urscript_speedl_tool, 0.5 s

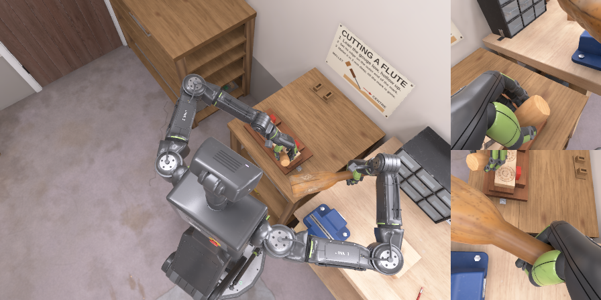R 452 1205 411, -8 91 -41, -15 40 90, 0, tips 13 50 119, 21 43 122, 3 45 124, -12 47 122, -27 47 108. L 227 1297 553, 4 92 -38, -100 2 -6, 32, tips 9 -21 124, 20 -68 125, 4 -68 125, -13 -66 122, -27 -66 109. Base. Camera 2278, -2 91 42, 100 2 0

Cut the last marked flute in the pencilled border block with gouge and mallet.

speedl(in_tool([0.000, 0.000, 0.000, 0.00, 0.00, 0.00]), a=5) # right
rq_move(255) # right
set_thumb([0.000, 0.000, 0.000]) # right
set_index([0.000, 0.000, 0.000]) # right
set_middle([0.000, 0.000, 0.000]) # right
set_ring([0.000, 0.000, 0.000]) # right
set_little([0.000, 0.000, 0.000]) # right
speedl(in_tool([0.002, 0.001, -0.006, -0.01, 0.06, -0.12]), a=5) # left
rq_move(210) # left
set_thumb([0.000, 0.000, 0.000]) # left
set_index([0.000, 0.000, 0.000]) # left
set_middle([0.000, 0.000, 0.000]) # left
set_ring([0.000, 0.000, 0.000]) # left
set_little([0.000, 0.000, 0.000]) # left
set_base([0.000, 0.000, 0.000])
